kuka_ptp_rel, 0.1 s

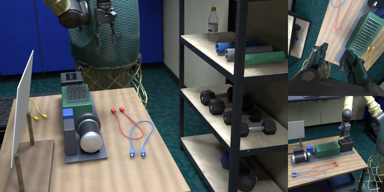R joints 152 32 38 123 -48 -61 54, 573 -132 1115, 0 0 -100, 3 -100 0, 57. Torso joints 623. Base. Camera 2350 -498 1530, -90 27 -35, 30 95 -3

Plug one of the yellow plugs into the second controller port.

PTP_REL {A1 0.36, A2 2.16, A3 -1.79, A4 0.61, A5 -1.92, A6 -0.45, A7 -1.83}
SET_torso({t1 -1.5})
